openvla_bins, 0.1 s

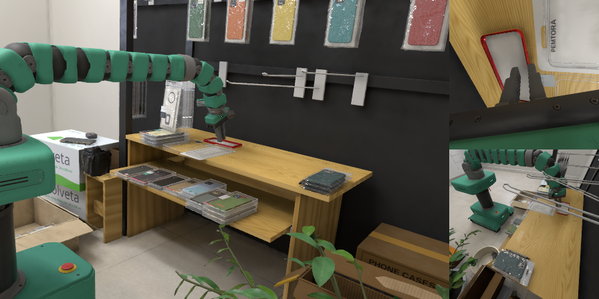R -14 -49 1512, 14 85 51, -57 49 -66, 14. Camera 854, 8 -97 -24

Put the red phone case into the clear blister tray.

127 130 129 127 130 129 32
